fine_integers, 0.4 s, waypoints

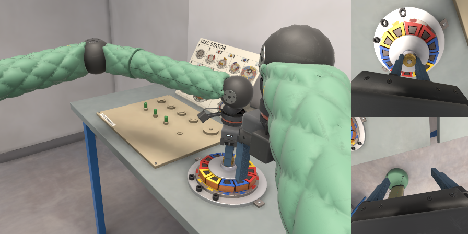R 586 -430 1124, 0 0 -100, 0 -100 0, 110. L 818 -120 930, 0 1 -100, 78 62 0, 31. Camera 245 -657 1437, 52 73 -44, 82 -57 2
58650,-43006,112371,31414,-6,-34,11000,81798,-11980,93037,-13625,-28232,-122,3075

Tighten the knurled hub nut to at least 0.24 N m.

58630,-43011,112377,31423,8,-36,11000,81829,-12025,93070,-13622,-28213,-106,4575
